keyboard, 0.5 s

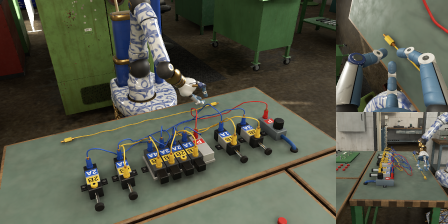R 139 644 1146, 67 70 26, -64 72 -27, 22, tips 0 -19 147, 16 10 146, -16 10 146. Base. Camera 701, -2 53 85, 100 3 0

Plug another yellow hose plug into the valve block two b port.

> d33 f33 w13 e1 x1
